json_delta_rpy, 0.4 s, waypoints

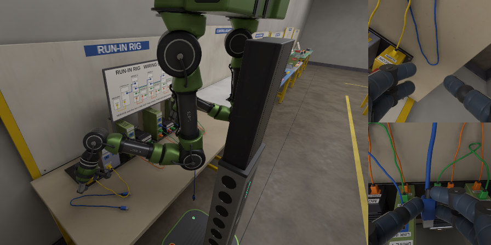R 384 -143 272, 30 11 -95, -13 99 8, 8, tips 0 -15 144, 12 9 146, -12 12 146. L 344 450 243, 41 -8 -91, -41 87 -27, 30, tips 0 24 145, 12 -23 146, -12 -23 147. Base. Camera -254 650 843, 50 -71 -50, -80 -59 5

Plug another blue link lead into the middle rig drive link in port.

{"right": {"position": {"x": 91.4, "y": -49.3, "z": -66.7}, "rotation": {"roll": -5.6, "pitch": 10.2, "yaw": -5.8}, "grip": 0.00, "thumb": {"thumb_x": 0.0, "thumb_y": 13.3, "thumb_z": -5.6}, "index": {"index_x": 0.0, "index_y": -10.8, "index_z": -4.9}, "middle": {"middle_x": 0.0, "middle_y": -12.0, "middle_z": -5.0}}, "left": {"position": {"x": 0.9, "y": 0.3, "z": -0.5}, "grip": 0.23, "thumb": {"thumb_x": 0.0, "thumb_y": -0.8, "thumb_z": -0.1}, "index": {"index_x": 0.0, "index_y": -0.3, "index_z": 0.0}, "middle": {"middle_x": 0.0, "middle_y": 0.6, "middle_z": -0.1}}, "base": {"forward": 0.3, "left": -0.1, "turn_left": 0.0}}
